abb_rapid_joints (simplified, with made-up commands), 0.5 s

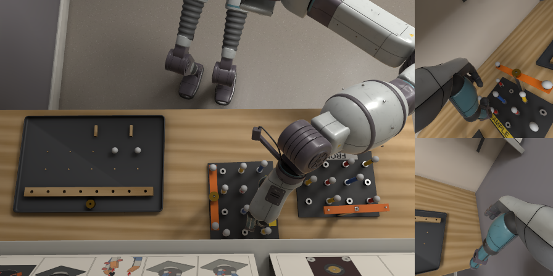R joints 118 64 -42 100 -113 102 -146, 734 -474 316, 0 0 -100, 98 -20 0, 119, tips 21 -14 152, 30 130 154, 6 130 155. L joints 137 70 -84 114 78 -75 39, 725 337 183, -1 -1 -100, -99 11 1, 19, tips 24 -30 134, 25 -85 135, 9 -54 93. Torso joints 291. Camera 854 236 1154, -26 -7 -96, -29 96 0
T_ROB_R: MoveAbsJ [118.2,64.5,-42.0,99.6,-112.7,102.5,-145.8], v10, fine, tool0;
T_ROB_R: g_MoveTo 119.0;
T_ROB_R: Set_thumb [21.3,-13.6,151.9];
T_ROB_R: Set_index [29.9,129.6,153.6];
T_ROB_R: Set_middle [5.7,130.3,154.5];
T_ROB_L: MoveAbsJ [137.5,70.1,-83.9,113.6,78.4,-75.0,39.2], v10, fine, tool0;
T_ROB_L: g_MoveTo 18.9;
T_ROB_L: Set_thumb [24.2,-30.4,133.5];
T_ROB_L: Set_index [25.5,-85.3,135.0];
T_ROB_L: Set_middle [8.5,-54.2,93.0];
Set_torso [291.4];

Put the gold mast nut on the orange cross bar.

T_ROB_R: MoveAbsJ [118.2,64.4,-42.0,99.6,-112.7,102.5,-145.8], v10, fine, tool0;
T_ROB_R: Set_index [30.0,129.5,153.6];
T_ROB_R: Set_middle [5.7,130.2,154.5];
T_ROB_L: MoveAbsJ [135.8,58.4,-83.8,108.8,84.7,-68.9,26.9], v300, fine, tool0;
T_ROB_L: g_MoveTo 19.2;
T_ROB_L: Set_thumb [24.2,-30.6,133.5];
T_ROB_L: Set_index [25.5,-85.2,135.1];
T_ROB_L: Set_middle [8.6,-54.2,93.1];
